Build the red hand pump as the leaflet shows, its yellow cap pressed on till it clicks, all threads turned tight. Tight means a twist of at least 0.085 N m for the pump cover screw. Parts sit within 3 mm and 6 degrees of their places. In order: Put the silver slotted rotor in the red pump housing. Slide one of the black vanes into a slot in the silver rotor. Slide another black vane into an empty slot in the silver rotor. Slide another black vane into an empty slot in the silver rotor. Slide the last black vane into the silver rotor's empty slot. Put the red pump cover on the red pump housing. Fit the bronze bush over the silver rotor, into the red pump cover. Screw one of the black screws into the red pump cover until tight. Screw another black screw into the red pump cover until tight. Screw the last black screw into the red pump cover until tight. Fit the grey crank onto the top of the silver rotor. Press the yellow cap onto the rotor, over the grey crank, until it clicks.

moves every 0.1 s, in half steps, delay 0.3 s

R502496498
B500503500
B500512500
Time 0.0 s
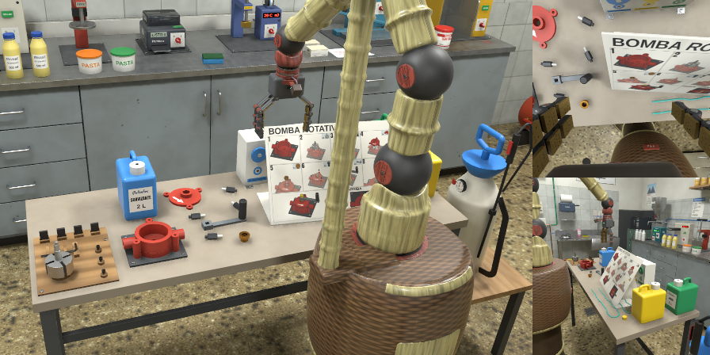C530 R522684635500600500594500535132e569552565

B499525500
B499538499
B499547499
R495498495 B499554499
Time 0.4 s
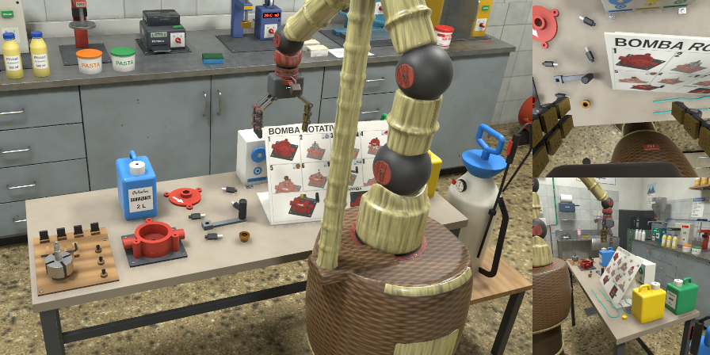C530 R520683635500600500594500535132e567552564

B499556500
B499556500
B499551500
B499544499
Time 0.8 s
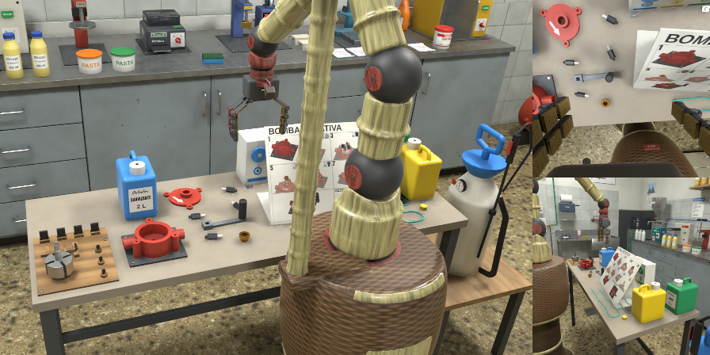C530 R502684627500600500594500534132e551552558

B499534499
B499522500
hold
hold
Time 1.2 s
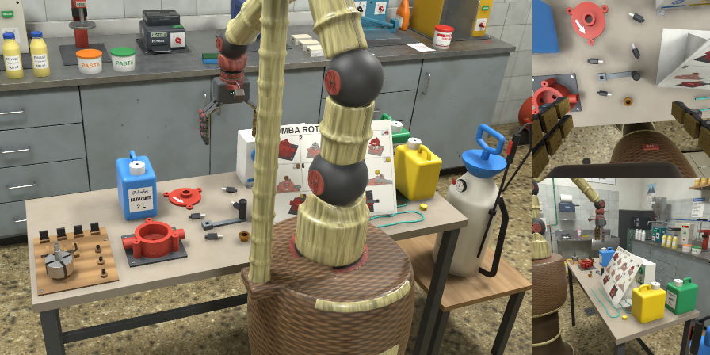C530 R483684620501600500594500534132e532552551

hold
hold
hold
hold
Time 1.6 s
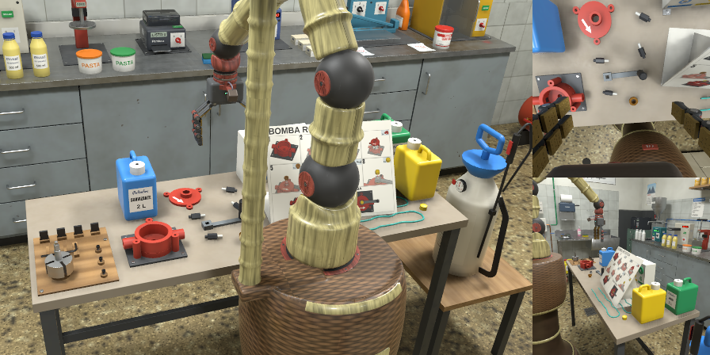C530 R481683619500600500594500534132e527552548

hold
hold
R492500490500500500460
R475506481500500500460
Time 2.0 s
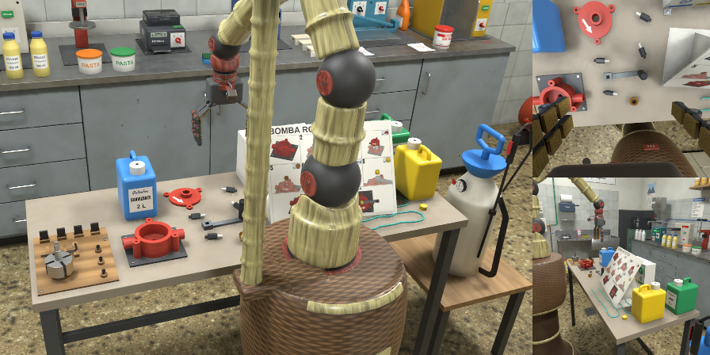C530 R480684619500600500594500534132e526552548

R454512466500500500460
R439516457
R421520445500500502460
R409524436500500502460
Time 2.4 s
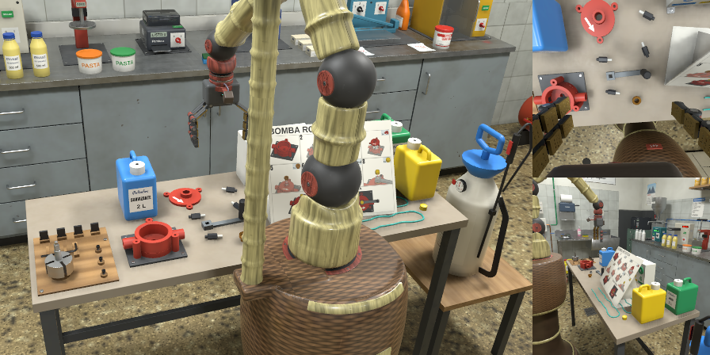C530 R477685617501600500594499534131e526552548

R400528430500500502460
R398528430500500502460
R396528430499500504460
R398528428499500504460
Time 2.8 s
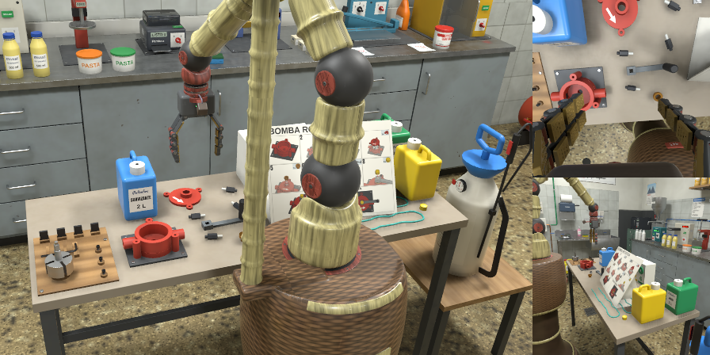C530 R460690606501600500594499534099e519554548

R398528428500498502460
R398528428500498502466
R396530430
R396530430
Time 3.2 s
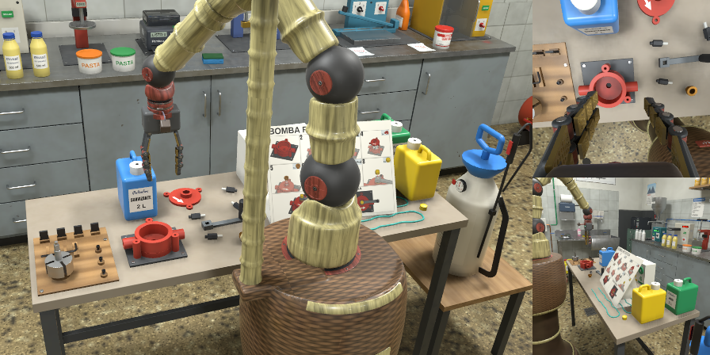C530 R440696592501600500594499534062e507558547

R396528430
R396528428499500504500
R398528428
R398528430
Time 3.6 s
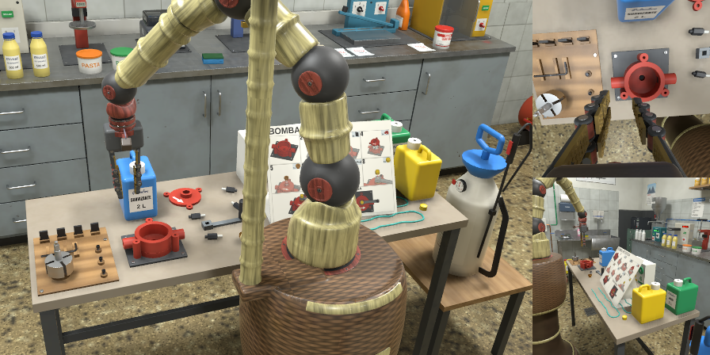C530 R421702580502600500594498535032e493564545

R400526432
R405526435
R418522444
R434516454
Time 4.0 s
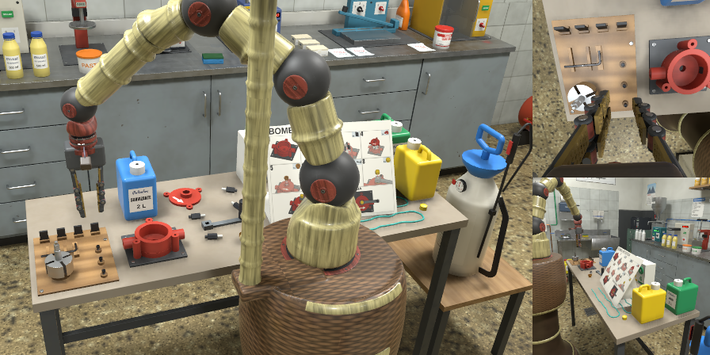C530 R398709564501600500594499535033e478573541

R454510468
R471504480
R488500489
hold
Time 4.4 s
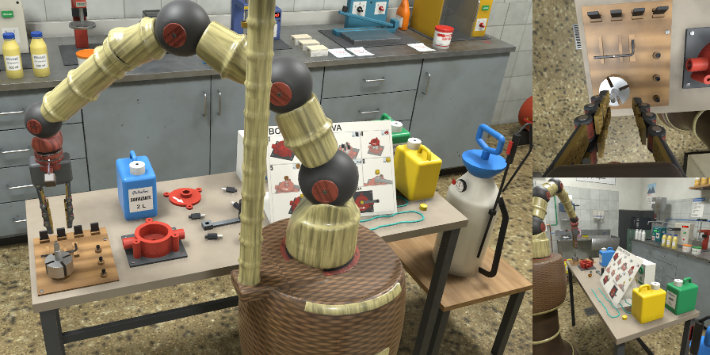C530 R382714553501600500594499535033e466582537

hold
hold
hold
hold
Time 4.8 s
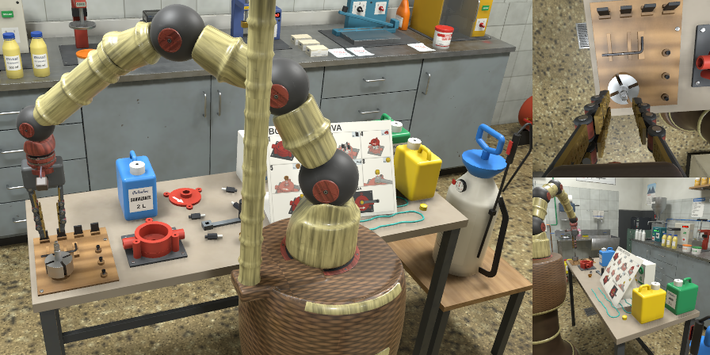C530 R379715551500600500594500535033e464584536

hold
R504492499
hold
hold
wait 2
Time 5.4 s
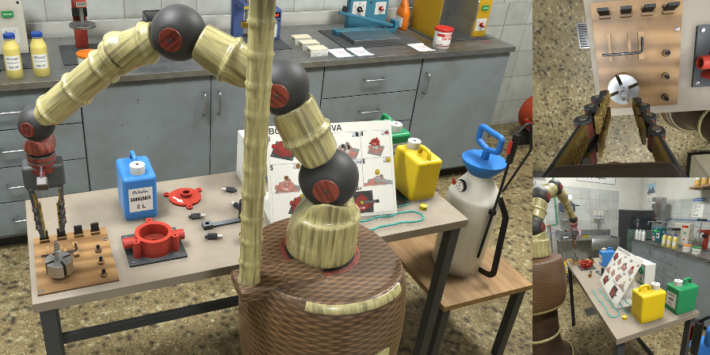C530 R379714551500600500594500535033e464584536

R505508497
R509520498
R511536496
R509542498
R507544497
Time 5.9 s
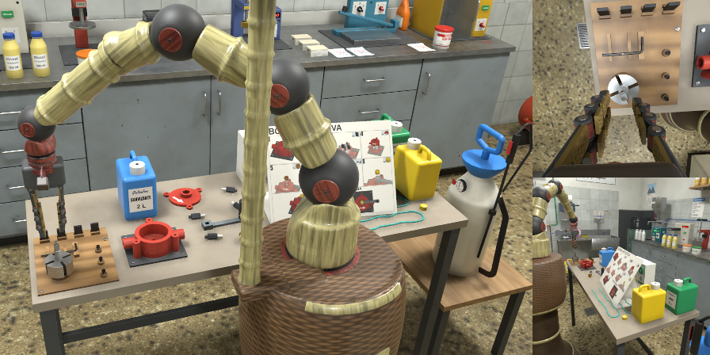C530 R379716551500600500594500535033e464584536

R504542499
R502540498
R504540499
R502534498
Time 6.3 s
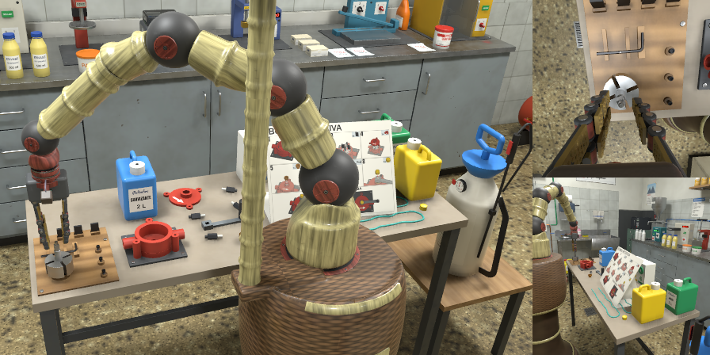C530 R380724551500600500594500535033e462588537

R502526500500500502476
R502514498
R502504498
hold
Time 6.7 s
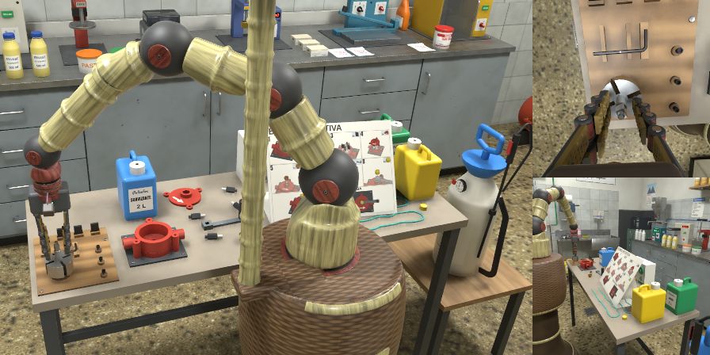C530 R381733551500600500594500535033e459592537

hold
hold
hold
hold
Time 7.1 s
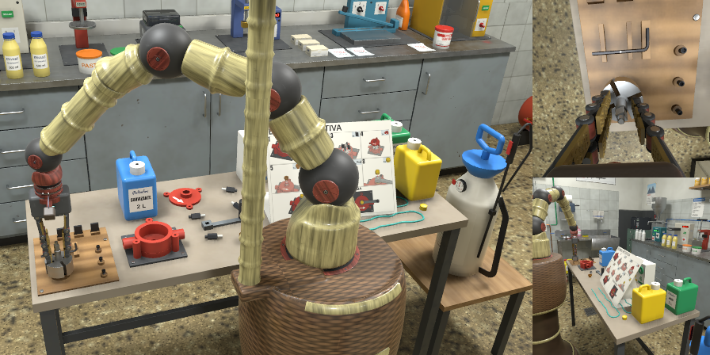C530 R381734551500600500594500535027e458594537

hold
hold
R502482500
R504468501
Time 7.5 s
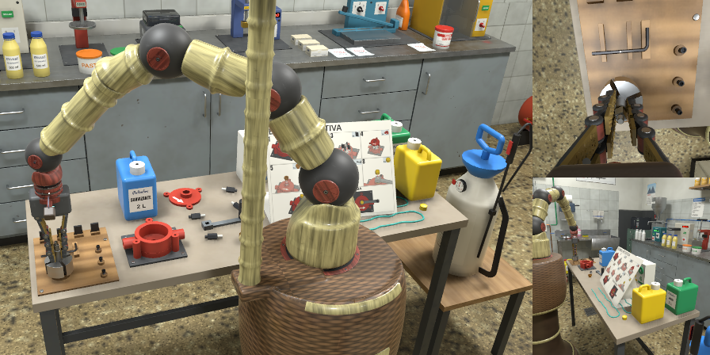C530 R381734551500600500594500535015e458594537

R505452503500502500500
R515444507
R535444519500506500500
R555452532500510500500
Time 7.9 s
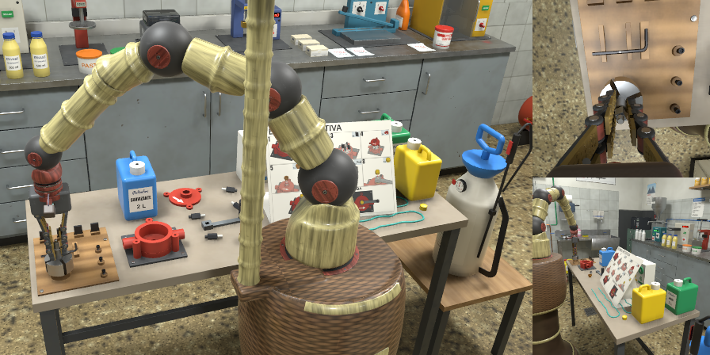C530 R381732551500600500594500535014e459593537

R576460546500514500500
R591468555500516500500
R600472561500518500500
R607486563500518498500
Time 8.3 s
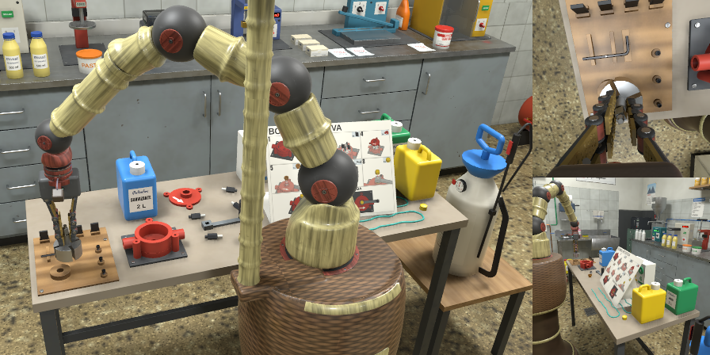C530 R388723556500600500595500530014e465585539

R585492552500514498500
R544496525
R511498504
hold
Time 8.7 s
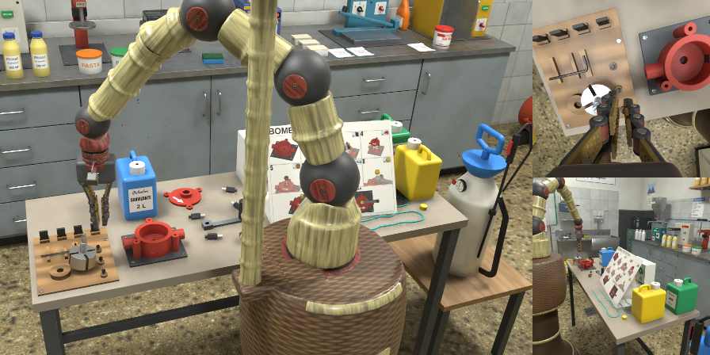C530 R408719568499600499598501518007e477576544

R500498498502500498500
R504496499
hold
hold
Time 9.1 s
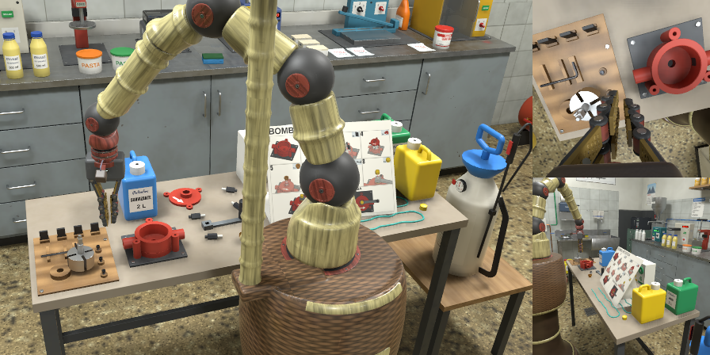C530 R410719570499600499599501516007e480574545

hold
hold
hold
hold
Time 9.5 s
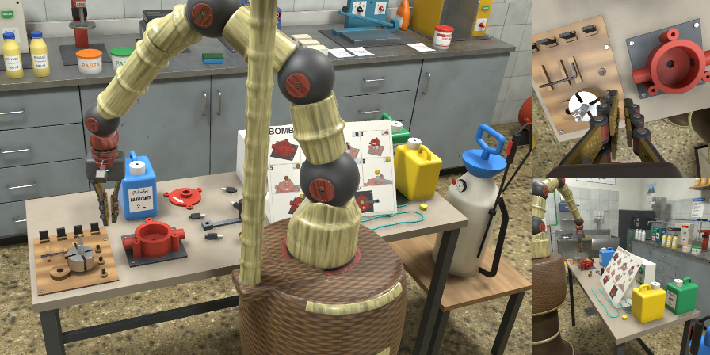C530 R411719570500600500599500516007e480574545

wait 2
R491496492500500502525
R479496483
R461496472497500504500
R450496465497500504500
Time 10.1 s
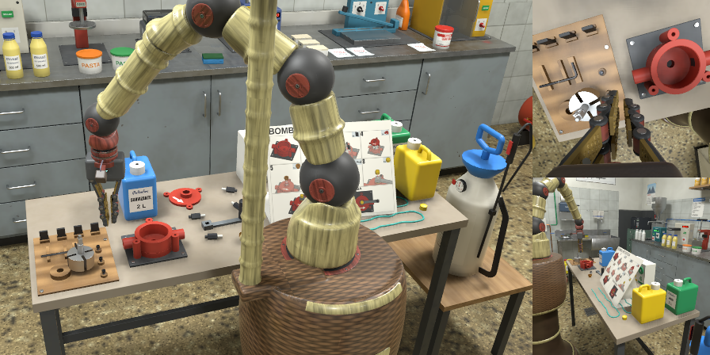C530 R410719570500600500599500516007e480574545

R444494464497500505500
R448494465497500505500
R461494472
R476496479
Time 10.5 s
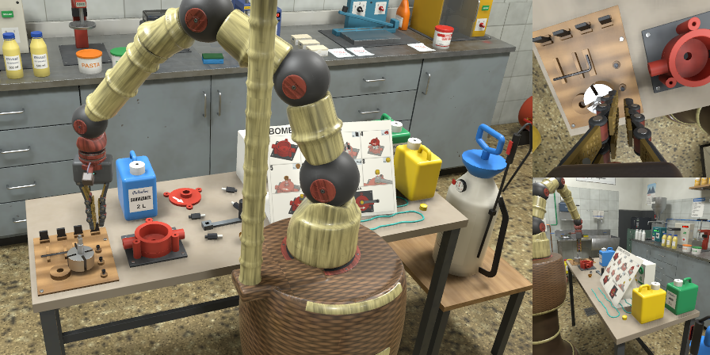C530 R402719565498600499599502516011e477576543

R488496489500500502500
hold
hold
hold
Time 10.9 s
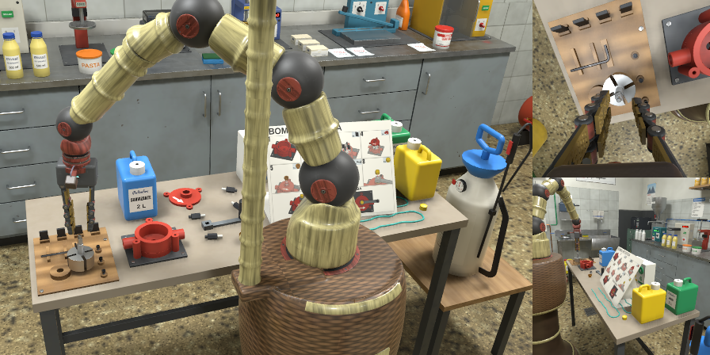C530 R394719559496600498599504516032e473578541

hold
R502510498498500502500
R500524498
R500538498498500500500
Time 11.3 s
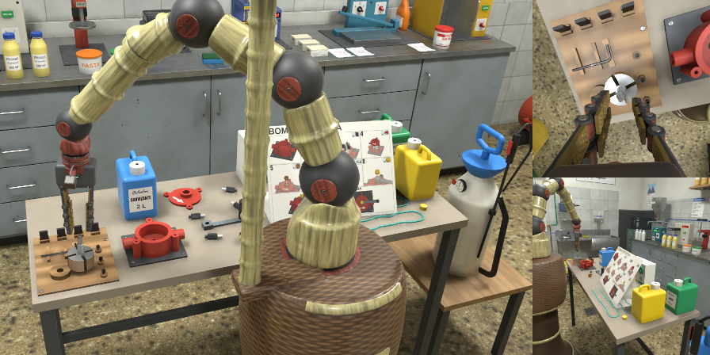C530 R394718560495600497599505516032e472578541

R498540500
R500542498
R500542498
R503536496
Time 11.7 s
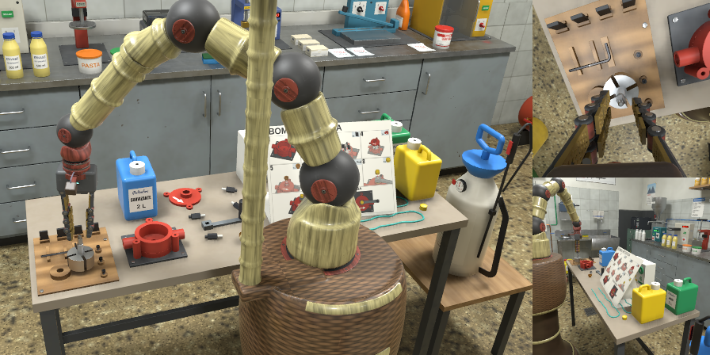C530 R393724559496600496599505516032e470581542

R502528498500500502477
R502516498
R502506498
hold
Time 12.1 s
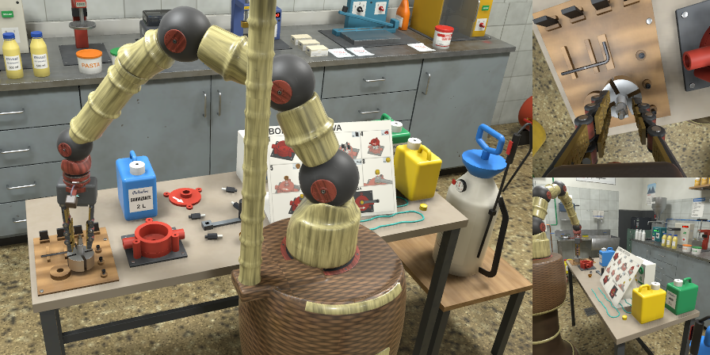C530 R393733559496600496599505516032e466586543

hold
hold
hold
hold
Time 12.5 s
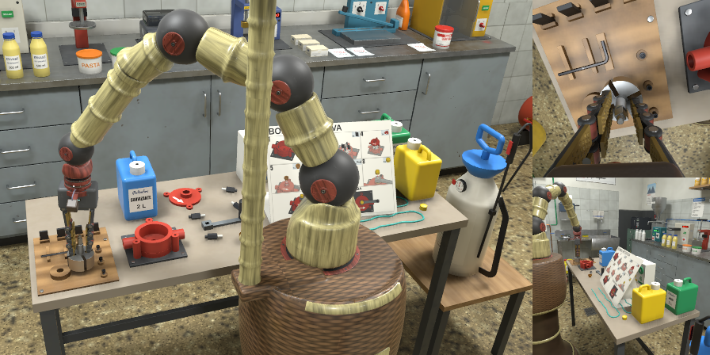C530 R393735559495600496599506516027e465588543

hold
hold
R502482498
R502466498
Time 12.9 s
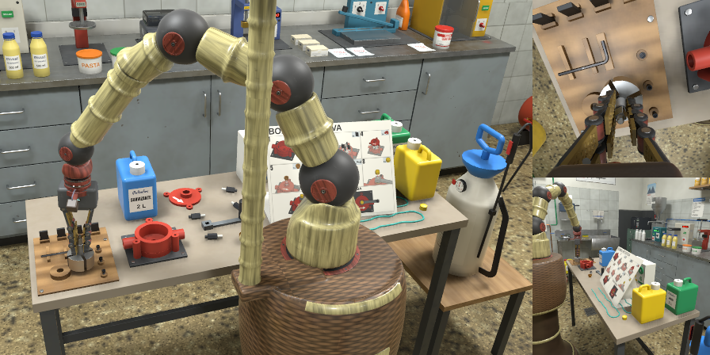C530 R393735559495600496599506516015e465588543

R504448501
R509440504502500500500
R528442514500504498500
R544448525500506498500
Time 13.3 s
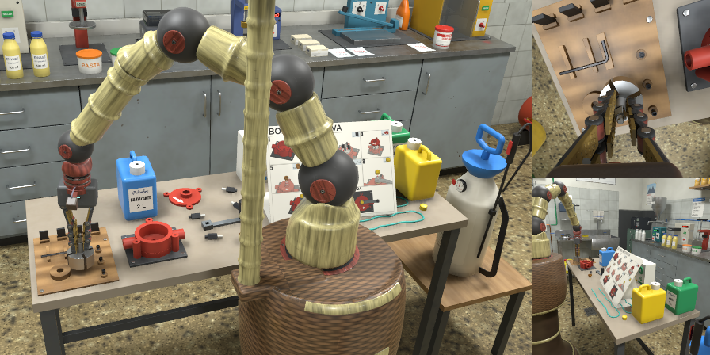C530 R393732559495600496599505516014e466587543

R567456542500510498500
R585464552502512498500
R600468559503514496500
R604472562501516496500
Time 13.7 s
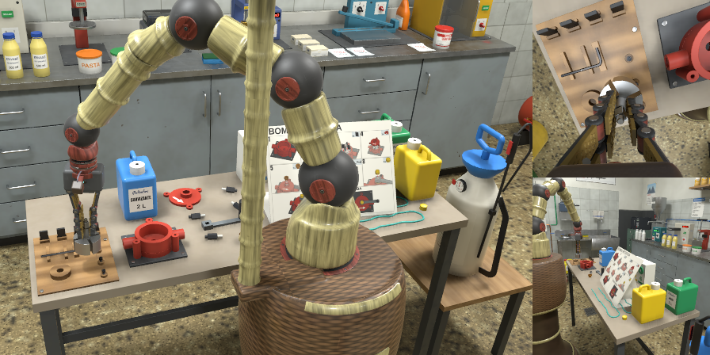C530 R397724562496600496599505514014e472580543

R602480562501516496500
R594492558501514496500
R582506548503512496500
R566514538503510496500
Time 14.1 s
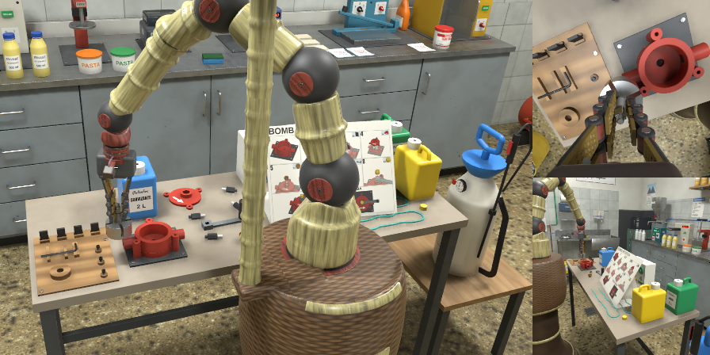C530 R415718573497600498600503505014e484572547

R548514526502508498500
R531508517
R517500508500502500500
hold
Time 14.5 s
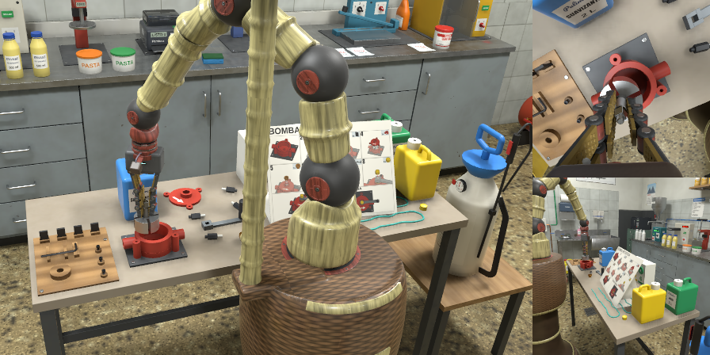C530 R433720584499600499600501495014e491570551

hold
hold
R500500498
R501508496502500500500
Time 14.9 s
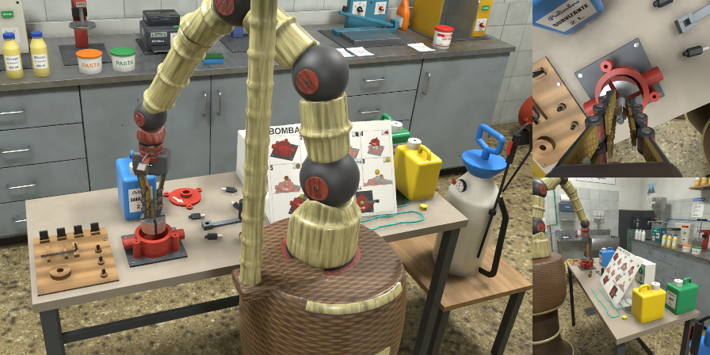C530 R436722586499600499600501494014e492570553

R501516496
R500518498
R502516498
R504516499
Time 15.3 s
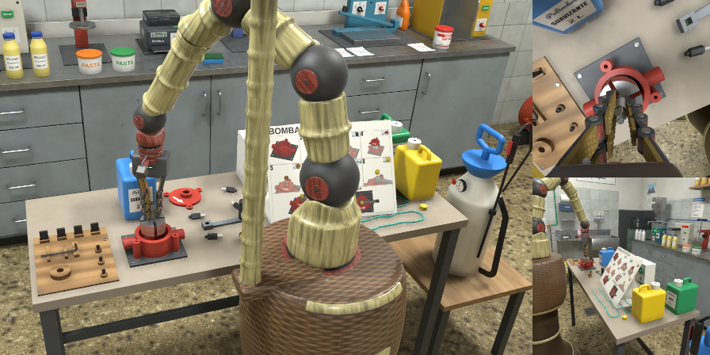C530 R435724586499600499600501494014e491571553

R504512499
R502508498
R502504498
R502502498
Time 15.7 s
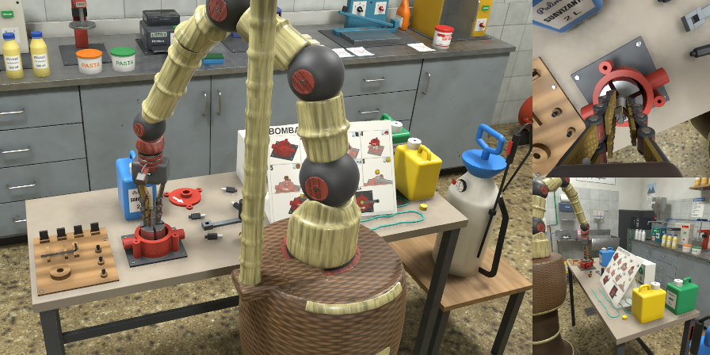C530 R435729586499600500600501494014e489574555

R502500498
hold
R502492500
hold
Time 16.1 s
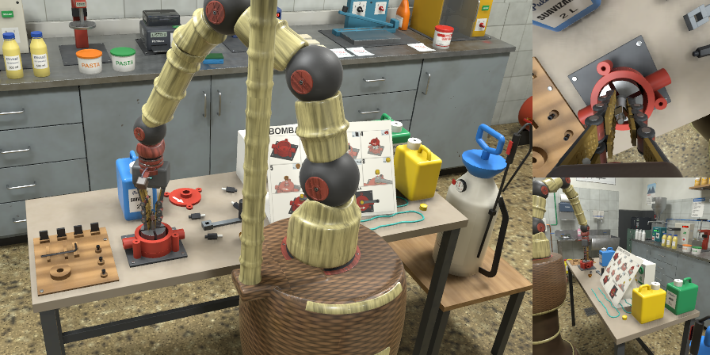C530 R435731586499600500600501494014e487575555

hold
R502494498
R502498498
R502502498
R502506498500500500513
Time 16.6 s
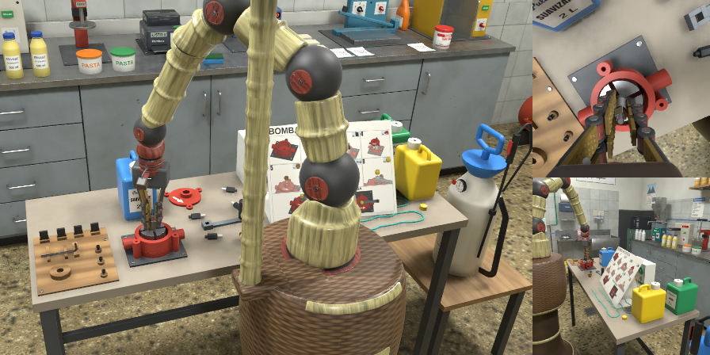C530 R435732586499600499600501494014e487576556

hold
R502498498
hold
hold
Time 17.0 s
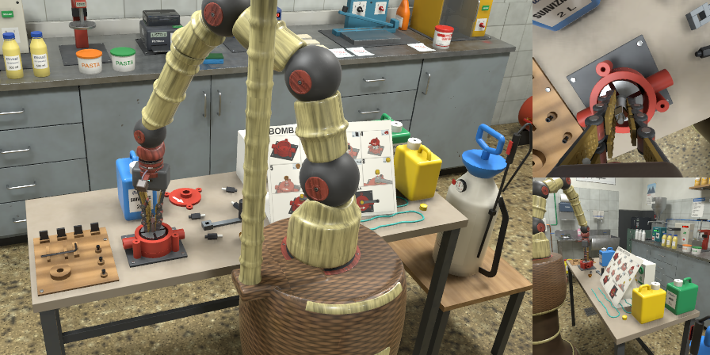C530 R435733586499600499600501494015e486577556

hold
hold
hold
R502480498
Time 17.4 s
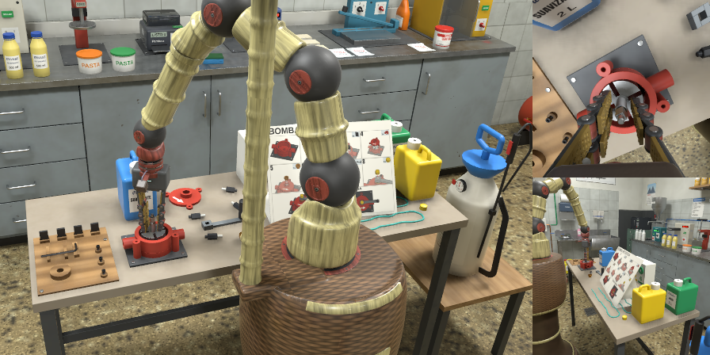C530 R435734586499600499600501494028e486577556

R502462498
R502442498
R504434499500498500492
R498436502500490500500
R487448503500478498500
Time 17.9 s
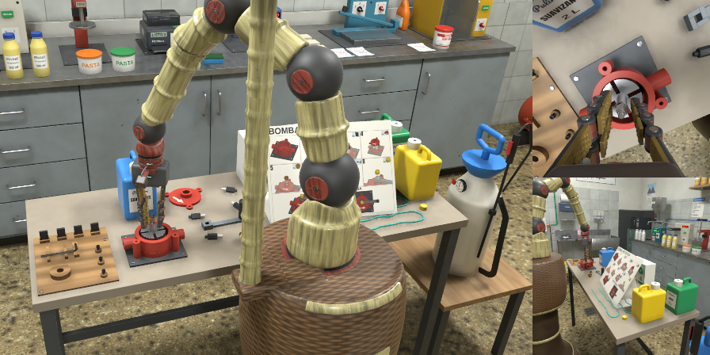C530 R435729586499600500600501494028e488575555

R469470510500458498500
R452488515500436498500
R443508517500422500500
R439516518500414502500
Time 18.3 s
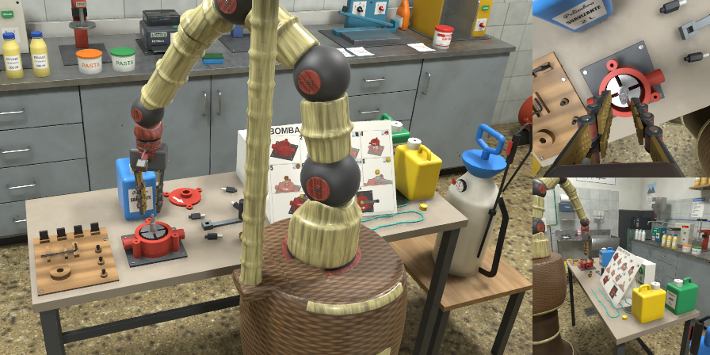C530 R433718586499600500600501504027e493569552

R439526518500412502500
R439528518502410502500
R439532518502410500500
R437532518502410502500
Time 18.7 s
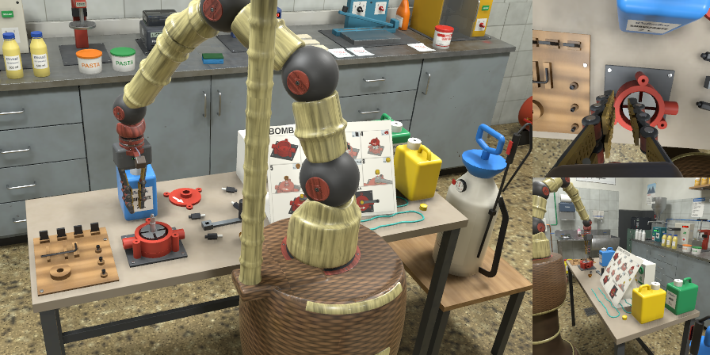C530 R421720590500600499583501555020e486573555

R437532518502412502500
R439532518502412502500
R439532518502412502500
R443530517500416502500
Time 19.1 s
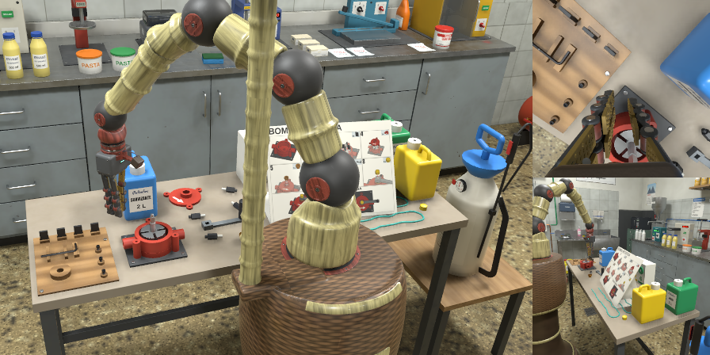C530 R408727594500600499536501593020e476583559

R454524513500432502500
R467516510502452502500
R485506503502474502500
hold
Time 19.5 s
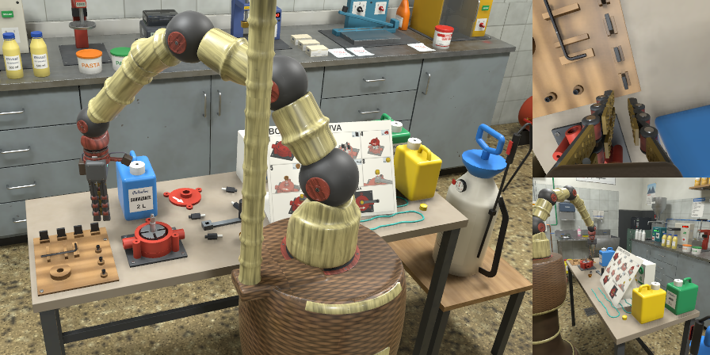C530 R396734597501600499478501597020e467593562

hold
R504496499500500500500
hold
hold
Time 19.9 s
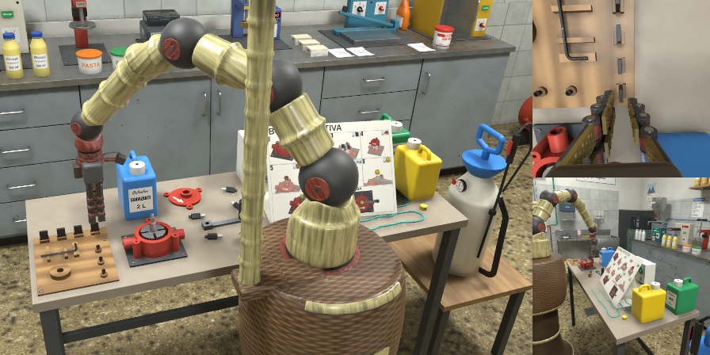C530 R393736598500600499462501593020e464597563

R502508500
R502518498502498500500
R502524498
R500518498502500500481
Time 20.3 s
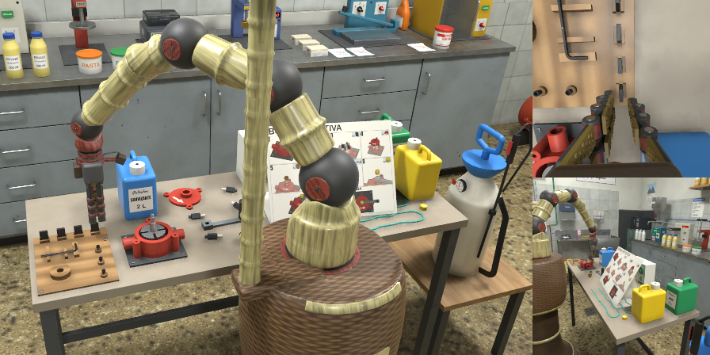C530 R393736599500600499462501592020e464598563

R502510498500500500500
R502504498
hold
hold
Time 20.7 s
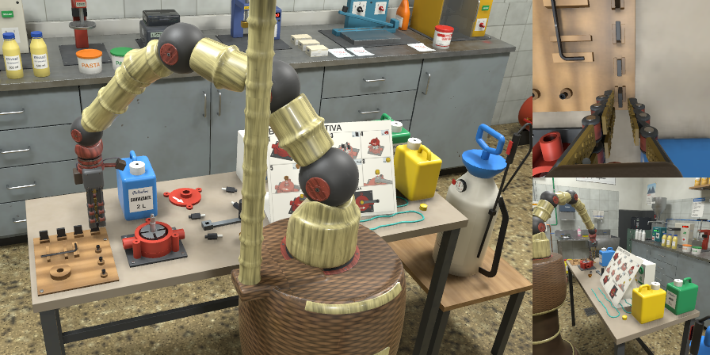C530 R392741599500600500461500592020e462600563

hold
hold
hold
hold
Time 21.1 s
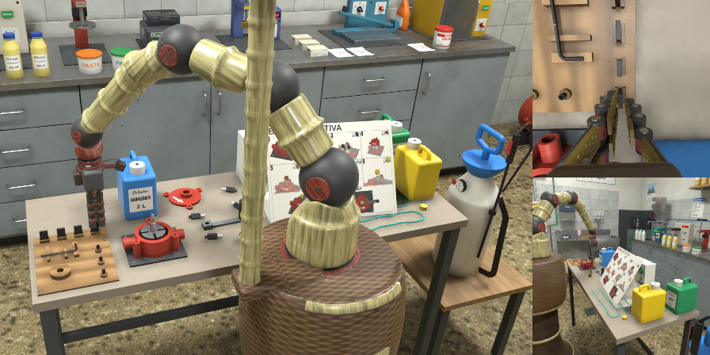C530 R392742599501600500461500592007e462601564

hold
R504482499
R506468499500498500500
R513454499500488500500
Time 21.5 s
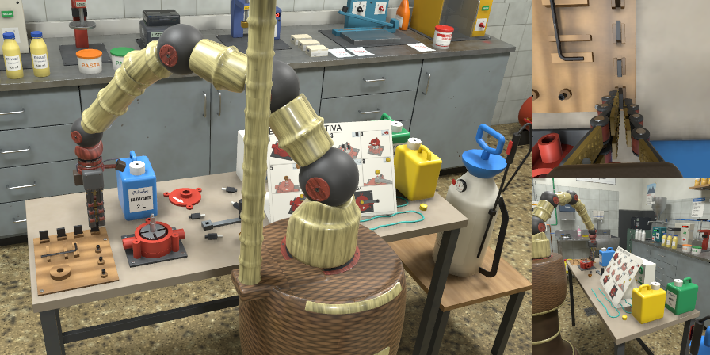C530 R392742599500600500461500592005e462601564

R526452495500474500500
R542452494500454500500
R558458494500434500500
R569466494500422500500
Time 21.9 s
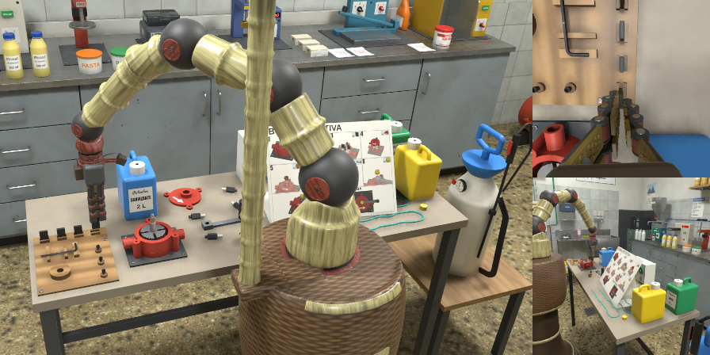C530 R394736599500600500456500590005e464598563

R571472492500420500500
R571476492500420498500
R571478492500418498500
R571480492500418498500
